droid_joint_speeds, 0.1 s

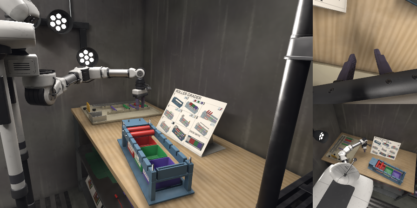R joints -54 98 89 87 81 92 31, 798 95 144, 0 -1 -100, -90 -43 1, 42. Torso joints 637. Base. Camera 223 -1040 516, 51 82 -27, 86 -52 4

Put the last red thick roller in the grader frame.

[0.04, -0.13, 0.10, -0.67, 0.11, -0.02, 1.29, 0.62, 0.000, 0.000, 0.000, 0.00]
